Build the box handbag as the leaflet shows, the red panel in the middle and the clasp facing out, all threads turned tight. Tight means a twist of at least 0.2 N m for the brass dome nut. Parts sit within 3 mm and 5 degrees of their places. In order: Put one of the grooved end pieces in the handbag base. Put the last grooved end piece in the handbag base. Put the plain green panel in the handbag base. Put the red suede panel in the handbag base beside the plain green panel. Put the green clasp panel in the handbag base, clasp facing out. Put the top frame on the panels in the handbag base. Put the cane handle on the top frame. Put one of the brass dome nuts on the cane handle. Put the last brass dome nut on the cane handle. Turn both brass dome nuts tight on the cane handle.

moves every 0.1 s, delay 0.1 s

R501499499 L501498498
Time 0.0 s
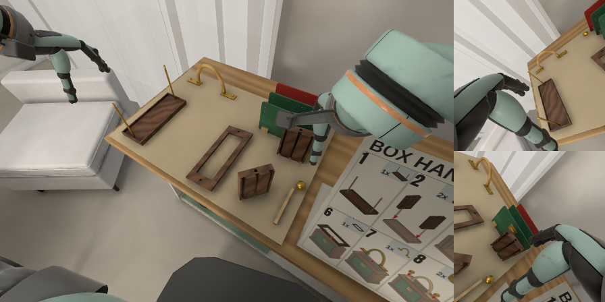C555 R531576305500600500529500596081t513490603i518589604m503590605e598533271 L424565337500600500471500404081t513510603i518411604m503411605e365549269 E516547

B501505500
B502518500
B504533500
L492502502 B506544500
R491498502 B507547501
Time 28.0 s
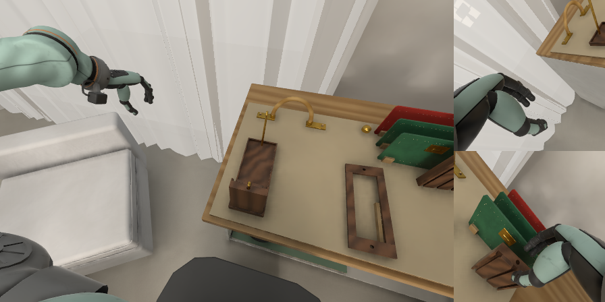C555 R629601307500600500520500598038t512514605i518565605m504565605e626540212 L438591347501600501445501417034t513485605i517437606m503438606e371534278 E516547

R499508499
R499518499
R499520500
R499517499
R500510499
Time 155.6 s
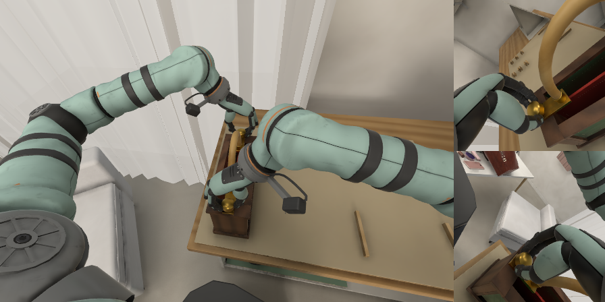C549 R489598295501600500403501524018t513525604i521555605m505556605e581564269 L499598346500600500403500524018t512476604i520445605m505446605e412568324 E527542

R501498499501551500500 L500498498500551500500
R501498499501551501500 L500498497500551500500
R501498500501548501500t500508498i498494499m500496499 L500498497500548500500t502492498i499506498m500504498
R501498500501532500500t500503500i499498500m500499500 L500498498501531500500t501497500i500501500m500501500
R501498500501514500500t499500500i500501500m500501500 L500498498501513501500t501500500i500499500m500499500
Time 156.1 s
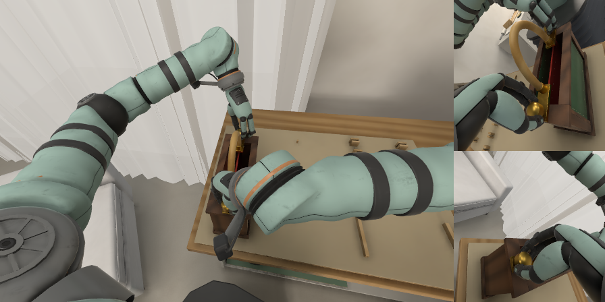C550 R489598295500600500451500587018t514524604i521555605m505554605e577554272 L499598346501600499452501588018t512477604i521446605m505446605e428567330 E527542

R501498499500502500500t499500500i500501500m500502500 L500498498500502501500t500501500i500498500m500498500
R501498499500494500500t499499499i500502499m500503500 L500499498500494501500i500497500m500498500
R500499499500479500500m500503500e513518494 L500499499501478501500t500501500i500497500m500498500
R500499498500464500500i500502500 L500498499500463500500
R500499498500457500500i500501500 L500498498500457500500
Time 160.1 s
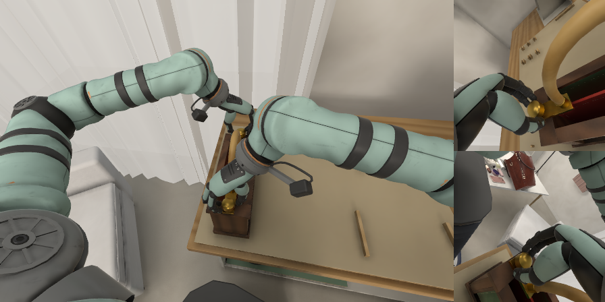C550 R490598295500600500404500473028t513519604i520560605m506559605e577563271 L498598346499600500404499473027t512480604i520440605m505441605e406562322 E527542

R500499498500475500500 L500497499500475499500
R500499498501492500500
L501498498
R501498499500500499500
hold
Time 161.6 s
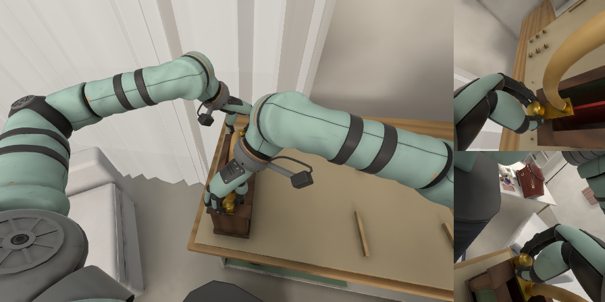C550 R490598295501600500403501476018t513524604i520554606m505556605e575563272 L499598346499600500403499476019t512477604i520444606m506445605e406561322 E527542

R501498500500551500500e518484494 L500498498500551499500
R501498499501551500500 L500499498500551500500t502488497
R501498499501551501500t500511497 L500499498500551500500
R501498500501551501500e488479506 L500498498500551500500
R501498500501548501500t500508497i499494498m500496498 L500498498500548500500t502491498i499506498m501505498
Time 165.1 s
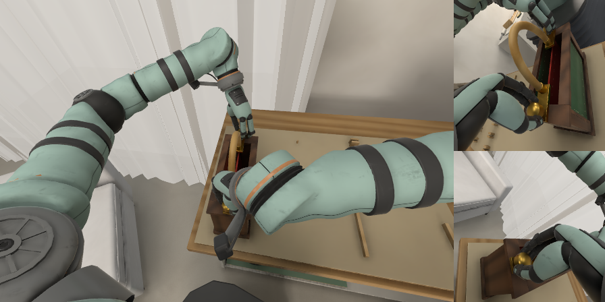C550 R490598295500600500451500587018t515523605i520553606m505554605e576545272 L498598346501600499452501588018t511477604i520446606m505446605e427564330 E527542

Rt499500500i500502500m500502500 L500498498500502501500t500501500i501498500m500498500
R501499499500495500500t500499500i499502500m500502500 L500499498500494501500i501497500m500497500
R501499499500479500500t500498500i499503500m500503500e516518495 L500499498501478501500t500501500i500497500m500497500
R501499499500464500500t500497499i500504500m500503500 L501498499501463501500t500502500i500497500m500497500
R500499499500457500500i500503500 L501498499500458500500t500502499
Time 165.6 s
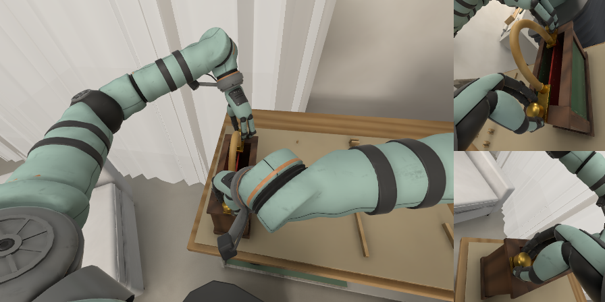C550 R490598295500600499432501573025t514520605i520558606m505558605e580548271 L498598346499600500431500573025t510480605i521442606m505442605e423565329 E527542

R500498498501456500500t500499500i500503500 L500498499500456499500
R500498498500456501500t499500500i500501499e504519498 L499498499500456499500
R500498499500456501500 L499498499500456500500t501500500
R500498499500457501500i500499500 L500498499500456500500i499500500
R500499498500457500500 L501498499500456499500t502500501e485490493
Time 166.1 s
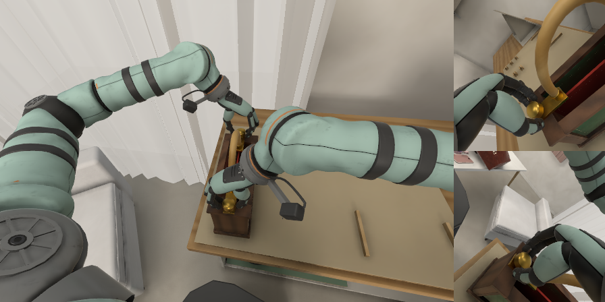C550 R490598295500600500400500498028t513519604i520560605m505559605e580557271 L498598346499600499400499498027t511481604i521441606m505441605e407561323 E527542

R500499498500456500500 L501498498501456499500m501500500
R500498498500459500500 L500497498501460499500
R500498498500475500500 L500497499501475499500
hold
L501498498500499500500
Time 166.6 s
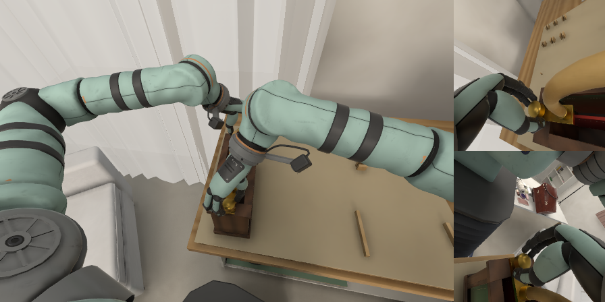C550 R490598295499600500416499445027t513519604i520559606m505559605e571560274 L498598346500600500416500445027t512481605i520441606m506441605e405557322 E527542

hold
R501499499t499502500i500496500m500497500 Lt500496500i500505500m500503500
R501499499500502500500t499504500i500494500m500495500 L501499499500502500500t500494500i500507500m500506500
R500499499500503500500i500494499 L501499499500504500500t500494500i500507500
R500499498501504500500t500504500i500493499m500495500 L500498498500505500500t500499500i500502500m500506500
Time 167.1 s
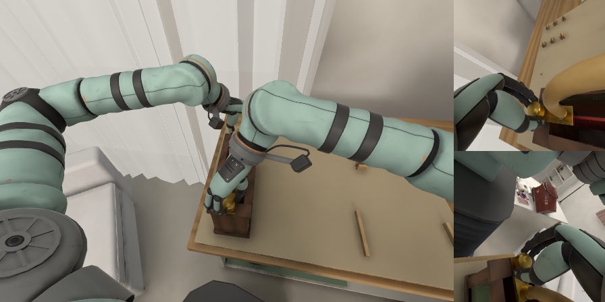C550 R490598295500600500415499447022t513522604i520555606m505556605e571560274 L498598346501600500415500447021t512478605i520445606m506445606e405557322 E527542

R501499498501505500500t500502499i500497499m500499499 L500498498500505500500t501496499i499504499m500502499
R501499499500505500500t501507498i499496499m500497498 L500499498500504500500t501491498i499507498m499504498
R501499499500507500500t501512497i499494498m500495497 L500499498500508500500t501486496i498510497m499506497
R501498499500524500500t501512497i499493498m500494498 L500499498500525501500t501485496
R501498499500542500500t501512497m500494498 L500499498500542501500
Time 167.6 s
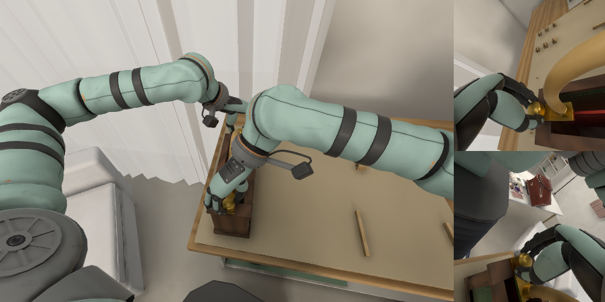C550 R490598295500600500406500467018t513524604i521554605m505555605e575559272 L498598346500600499405500468018t512476605i520445606m505446605e405558322 E527542

R501499500500550500500i498493498m500493498e524485490 L500498498500549500500i499510497
R501498500500551500500 L500498498500551499500t502487496e524518510
R501498499500551500500i498492498e507474497 L500499498500551499500m500507497
R501499499501551500500 L500499498500551500500
R501498500501551501500 L500498498501551500500
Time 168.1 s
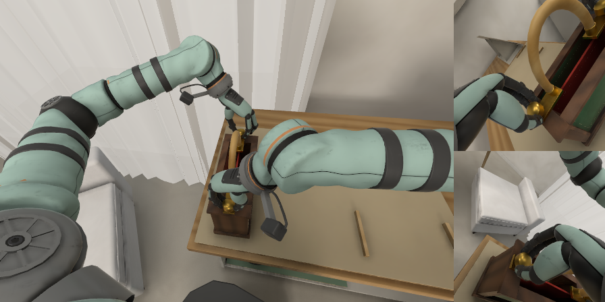C550 R490598295501600499414501551018t513524604i520554606m505555605e582550270 L498598346501600499414501551017t511476604i521446606m505446605e414565326 E527542

R501498500501548501500t500508498i499494498m500495498 L500498498501548500500t502490497i499507498m500505498
R501498500501532500500t500503499i500498499m500499499 L500498498501531501500t501496499i499502499m500502499
R501498500501514500500t499500500i500501500m500501500 L500498498501512501500t500499500i500499500m500499500
R501498499500502500500t499500499i500502500m500502500 L500498498500502501500t500501500i500498500m500498500
R501499498500494500500t500500499i500503500m500503500 L500498498500494501500t500501500i500498500m500498500
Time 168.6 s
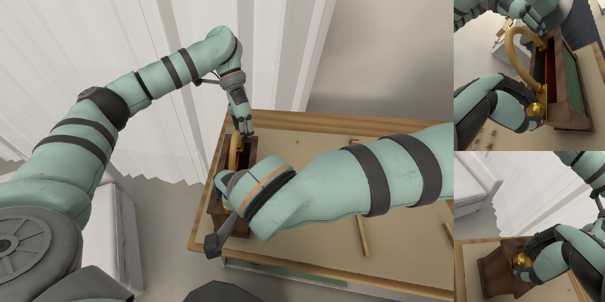C550 R490598296500600500457500590021t514521604i521555605m506555605e574540273 L498598346501600499457501590020t511478605i521445606m504445605e430564331 E527542

R500499498500479500500t500499500i500503500m500503500 L500498498500478501500t500502500i500497500m500497500
R500499498500464500500 L500498498500464501500t500503500i500496500m500496500
R500498499500458500500e520521493 L500499499500458500500m500498500
R500498499500456500500i499502500 L500498499501456499500i500497500m500499500
R500498498500456501500t499500500m500501500 L500498499501456500500t501500500i500499500
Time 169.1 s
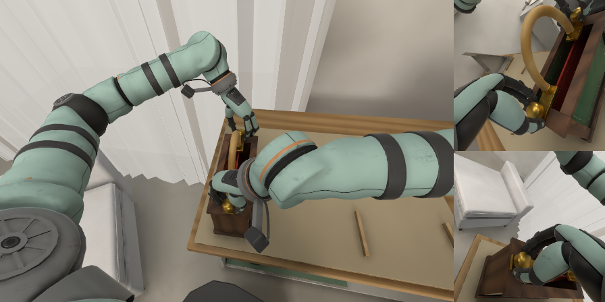C550 R490598295501600500416501554026t513520604i521558606m506558605e581546270 L498598346499600499416500554028t511481605i521440606m504441605e419564328 E527542

R500498498500456501500 L500498499500456500500i499500500m501500500
R500499499500456501500 L501498499500456499500t502499500
R500498499500456501500 L500498499500456499500
R500498498500456500500t500499500 L500498499500456499500i500501500
R500499498500460500500t500502500i500497500m500498500 L501498498501460499500t500497500i500505500m500503500
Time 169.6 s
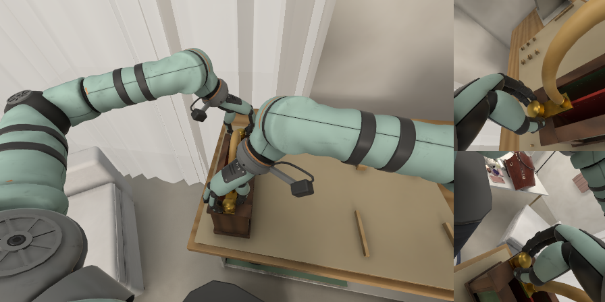C550 R490598295500600500406500465027t513520604i520560605m506559605e575557273 L498598346499600499406499465027t512481605i520440606m505441605e405557322 E527542

R500499498500477500500t500504500i500494500m500496500 L501498498501477499500t500494500i500507500m500505500
R500498498500495500500m500496500 L501497498500495499500i500507499m500505500
R501499499500503500500t500499500i500494499m500496500 L501498498500503500500t500495500i500503499m500505500
R501499499500505500500i500499500m500496500 L500498498500505500500t500498499i500504499m500501500
R501499498500505499500t500503499i500497499m500499499 L500498498500505500500t501492498i499506499m500502499
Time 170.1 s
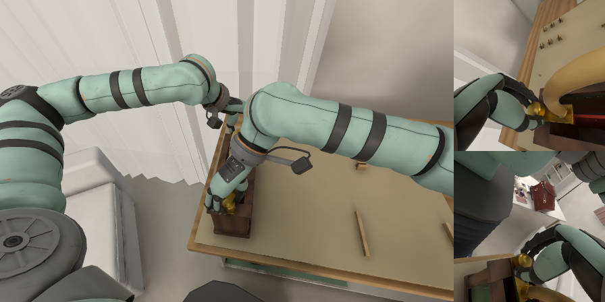C550 R490598295499600500414499449021t513521604i520555606m506556605e572558274 L498598346500600499413500450020t512477605i520445606m505446606e405556322 E527542

R501499499500508499500t501509498i499495498m499497498 L500499498500508500500t501488496i499508498m500505497
R501499499501525500500t501514497i499493498m499495498 L500499498500524500500t502486496i498510497m500507497
R501499499501543500500i499493498m499494498 L500498498500542501500
R501498500500550500500m500494498 L501498498500550500500
R501498500500551500500i499492498e515474493 L500498498500551499500
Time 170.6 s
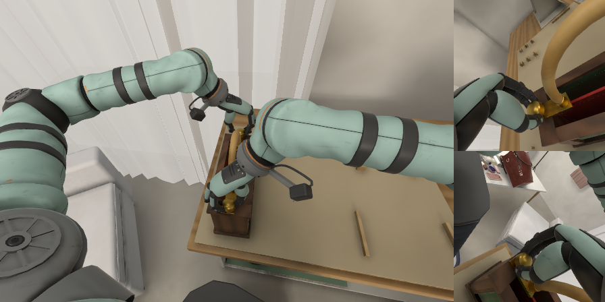C550 R490598295501600500400501505018t513524604i520554605m505556605e580552271 L498598346499600499400499505018t512476604i520445606m505446605e407559323 E527542

R501498500501551501500t500510497 L500498498500551499500
R501498499501551501500 L500498497500551500500
R501498499500551501500 L500498497500551500500
R501498500501548501500t499508498i498494499m500496499 L500498497501548500500t503490497i499507498m500505498
R501498500501532500500t500503500i499498500m500499500 L500498497501531501500t501496499i500502499m500501499
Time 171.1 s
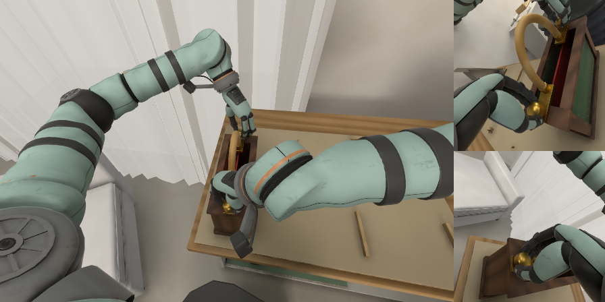C550 R490598295500600499439501579018t514524604i521554605m505555605e578540271 L498598346501600499440502580018t511476604i520446606m505446605e422563329 E527542

R501498499501513500500t500501500i500501500m500501500 L500498498501513501500t500499500i500499500m500499500
R501498499501502500500t500500499i500502500m500502500 L500498498501502501500t501500500i500498500m500498500
R501499499501494499500t500499500i500502500m500503500 L500498498500494501500t500501500i500497500m500497500
R500499499500479499500t500499500i500502500m500503500 L500499499500479501500i500497500m500497500
R500499498500464500500t500499500m500501500 L501499499500464501500t500502499i500496500m500497500
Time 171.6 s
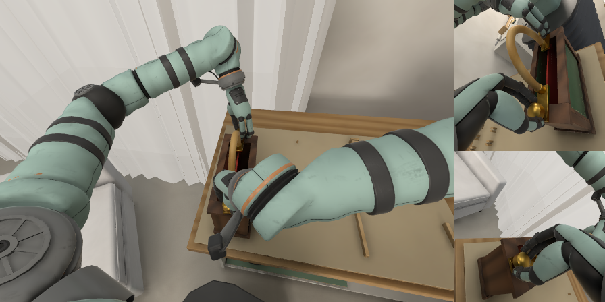C550 R490598295500600500449500586023t514521604i521556606m506557605e574537272 L498598346500600499449501586023t511479605i520443605m505443605e429562330 E527542

R500498498500458500500e522521493 L500498499500457500500
R500498498500456500500 L500498499501456500500
R500498498500456501500i500502500 L500498498501456500500t501500500
R501498499500456501500m500501500 L500498499500456499500
R500498499499456501500 L500498499500456499500t501500501
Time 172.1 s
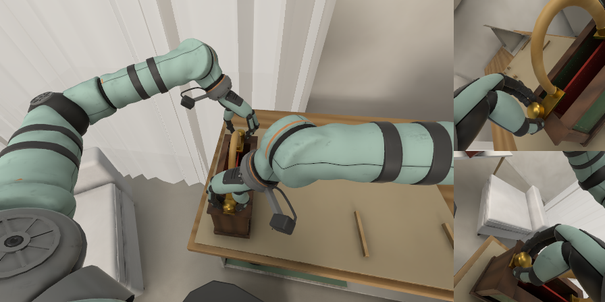C549 R490598296501600501401501515026t514520604i521559606m506558605e582549270 L498599346499600500401500515028t511481604i520440605m505441605e409561324 E527542

R500499499499457501500t499500500 L500498499500456500500i500501500e485490493
R500499498500457500500t499499500i499500499 L500498499500456500500t501500500
R500498498500459500500 L501498499501460499500
R500498498500475500500i499500500 L501497498501476499500
R500499498500492500500 L501497498500491499500
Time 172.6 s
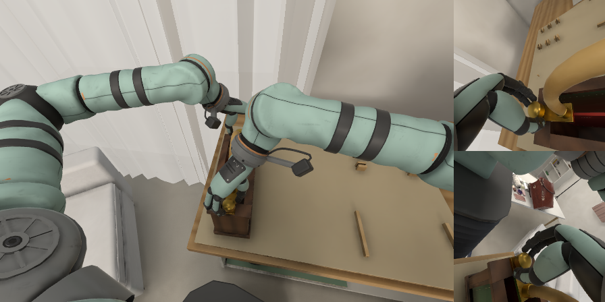C550 R490598295499600500415500448027t513520604i520559605m506559605e573556274 L498598346500600500414500448027t512481604i520441605m505441605e405556322 E527542

L501498499
hold
Rt500502500i500497500m500498500 L500498498501501500500t500498500i500503500m500502500
R500498499500502500500t500504500i500494500m500496500 L500498498501502500500t500496500i500505500m500505500
R500498499500504500500m500496500 L500499499500504500500i500505500
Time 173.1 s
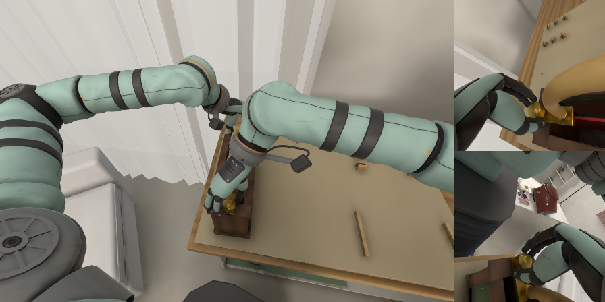C550 R490598295500600500416500446023t513521604i520557606m505557605e571556274 L498598346501600500416501446023t512479604i520443606m505443605e405555322 E527542

R501499498500504500500t499504500i500494499m500496500 L501499499500505500500t500496500i500506500m500505500
R501499498500504500500t500501500i500498499m500499500 L501498498500505500500t501500500i500502500m500501500
R501499499501505500500t500505499i499497499m500498499 L500498498500504501500t501495499i500503499m500502499
R501499499501508500500t501510497i499495498m500496498 L500499498500507501500t501490497i499505498m500503498
R501499499500524500500t501512496i499493498m499494497 L500499498500525500500
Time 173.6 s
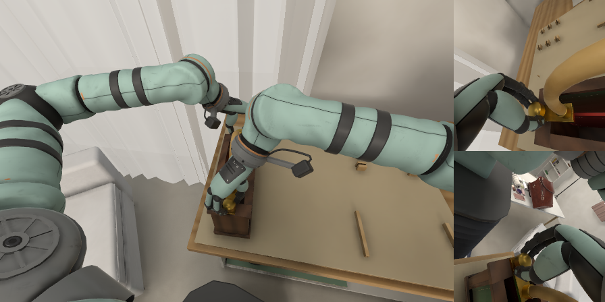C550 R490598295500600500410500456019t513524604i520554605m506556605e574556273 L498598346500600500411500455019t513477604i520445606m505446605e405556322 E527542

R501499500500542500500i499493498 L500499498500542500500i499507498m500504499
R501498500500550500500 L501498498500549500500t501491498m500505499
R501498500500551500500t501510497m500494498e514468493 L501498498500551500500t501490498i499508498m500506498
R501498500500551500500 L500498498500551500500t502489498i499508498m500507498
R501498499500551501500 L500498498500551500500t502487497i499508498
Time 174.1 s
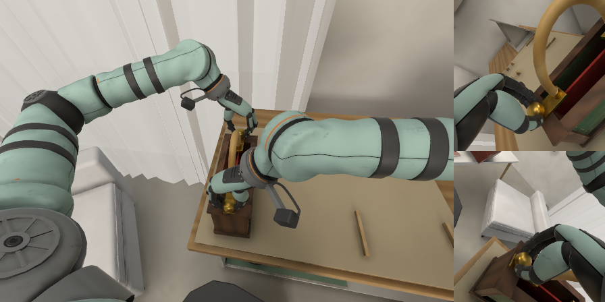C550 R490598295501600499410501543018t514525604i521555605m505555604e581541270 L498598346500600500409500542018t512476604i520446606m505446605e414561326 E527542

R501498499501551501500 L500498497500551500500
R501498500501548500500t499508498i499494499m500496499 L500498497500548500500t502491497i499506498m500505498
R501498500501532500500t500503500i500498500m500499500 L500498498501531500500t501497499i500502499m500501499
R501498499501513500500t499500500i500501500m500501500 L500498498501513501500t501500500i500499500m500499500
R501498499500502500500t500500499i500502500m500502500 L500498498500502501500t500501500i500498500m500498500
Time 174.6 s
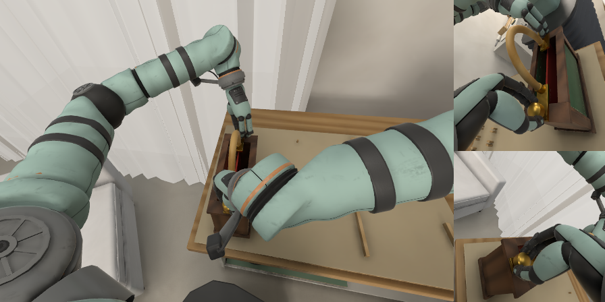C550 R490598295500600500456500590020t515522604i521555606m505555605e572532272 L498598346501600499457501590020t511478604i520446605m506445605e429562331 E527542

R501498499500495500500t500499500i500502500m500503500 L500498498500494501500t500501500i500497500m500498500
R500499499500479500500i500502500 L500499498500478501500t500501500i500497500m500497500
R500499498500464500500m500501500 L500499498500464500500t500502500i500497500m500497500
R500499498500458500500t500501500e522519494 L500498499501458500500
R500498498500456500500 L500498499500456500500i500498500
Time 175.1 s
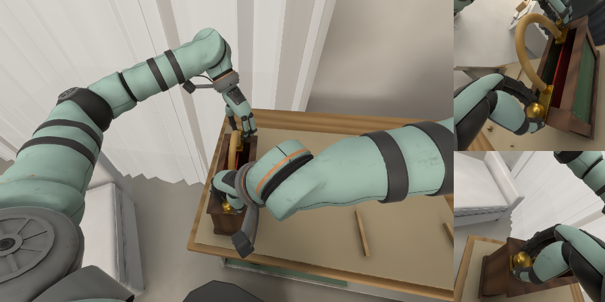C550 R490598295501600500421501561024t515521604i521558606m505558605e580538270 L498598346500600500421500561027t511481604i520442605m506441605e418562328 E527542

R500498499500456501500t499500500i499501500 L500498499500456500500t501500500
R500499499500456501500 L500499499500456500500
R500499498500456501500t499499500 L501499499500456499500
R500498498500456501500m500501501 L500498499501456499500
R500498498500457500500t499499500 L500497498501456499500i500501500
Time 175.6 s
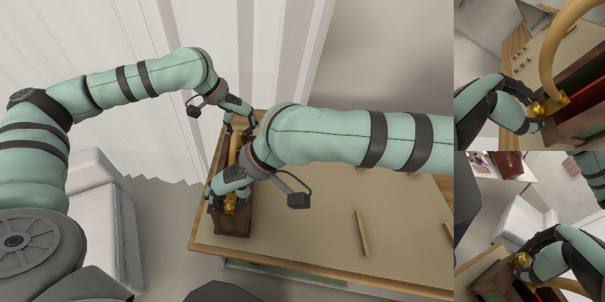C550 R490598295500600500402500481025t514521604i520559606m505558605e578551272 L498598346499600500402499481028t512481604i520440605m506441605e405556322 E527542

R500498498500460500500t499502500i500496499m500498500 L500498498500460499500t501497500i500503500m500503500
R500499498500477500500t499504500i500494500m500495500 L501497499500478499500t501495500i500506500m500505500
R500499499500495500500m500495500 L501498499501495500500m500505500
R501499499500503499500t500499500i500495500m500495500 L501498498500503500500t500496500i500506500m500505500
R501499499500505499500t500503499i500498499m500499499 L501498498500505500500t500499500i500502500m500501500
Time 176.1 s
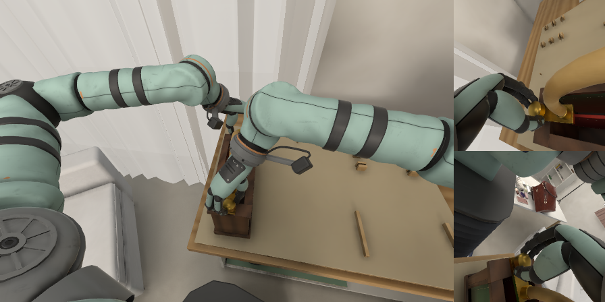C550 R490598295499600500414500448020t513522605i520555606m505556606e572555274 L498598346500600500414500448020t513478605i520444606m506445606e405554322 E527542

R501499499500505500500t500508498i499496498m500496498 L501499498500505500500t501494499i499504499m500503499
R501499499500508500500t501514496i499495498m500494497 L500499498500508500500t501489497i499506498m500505498
R501499499500525500500i499494498 L500499498500524500500t501486496i499507497m499506497
R501499499500542500500m499493498 L500499498500542500500e506513503
R501498500501549500500i498493498 L501498498500549500500t501487496i499509497m500508497
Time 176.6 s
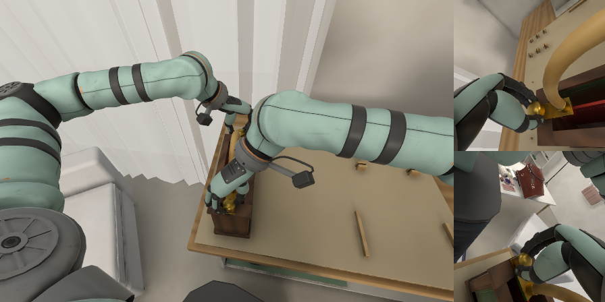C550 R490598295500600500401500485018t513525604i521554605m506556605e579551272 L498598346500600499401500485018t512476604i520445605m505446605e405556322 E527542

R501498500501551500500t501511497m499493497 L501498498500551500500
R501498500500550501500m500493497e500463495 L500498497500551499500
R501498499500549501500 L500498497500550499500
R501498499500550500500 L500498498501550500500
R501498500501549500500t499509498i499494499m500495499 L500498497501548501500t503489497i499506499m500506498
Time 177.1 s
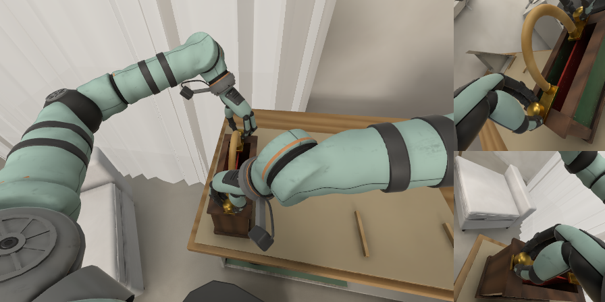C550 R490598295500600499431501572018t515524604i520555605m505555605e577533270 L498598346501600499431501573018t511476604i521446605m506446605e422562329 E527542

R501498500502534500500t499504499i500498499m500498499 L500498497501533501500t501496499i499502499m500502499
R501498500501515500500t499500500i500501500m500501500 L500498498501514501500t500499500i500499500m500499500
R501498499500503500500t500500499i500502500m500502500 Lt499500500i500498500m500498500
R501498499500496500500t500500499i500502500m500503500 L500498498500496501500t500501500i500498500m500497500
R501499499500481500500t500499500i500502500m500503500 L500498499500480501500t500501500i500497500m500497500
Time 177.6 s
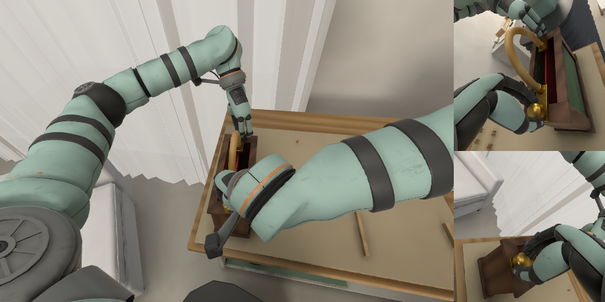C550 R490598295500600500455500589022t515522604i520556605m505556605e571529271 L498598346501600500456501590021t510479605i521445605m506445605e429561331 E527542

R500499498500465500500 L500499499500464501500t500501500i500497500m500497500
R500499498500457500500 L500499499500458500500
R500499498500456500500i500501500 L500498499501456500500
R500498499500456501500t499500500 L500498499501456500500t501500500i500499500m500499500
R500498499500456501500 L500498499500456499500t502500500
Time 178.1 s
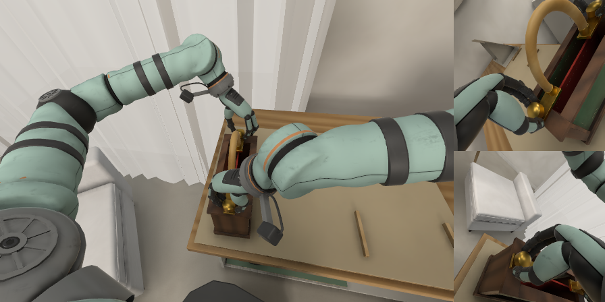C550 R490598295502600500409502541026t515521604i520559605m505559605e580534269 L498598346499600500408499540026t510480604i521442605m506441605e415561327 E527542

R500498499500456501500 L500498499500456499500
R500498498500456501500t499499500 L500498499500456500500
R500498498499457501500 L500498498500457500500
R500499498499459500500 L500498498501459499500i499499500
R500499498500473500500 L501498499501473499500
